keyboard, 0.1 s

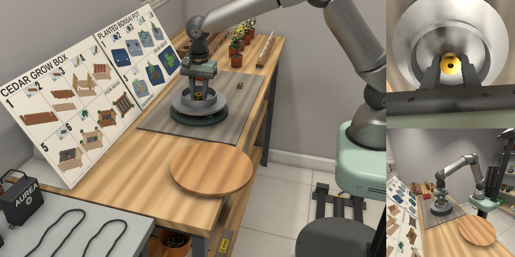R 10 559 1093, 0 100 0, -94 0 34, 30. Base. Camera 636, -1 53 84, 100 2 0

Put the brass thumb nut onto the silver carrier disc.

> e11 x30
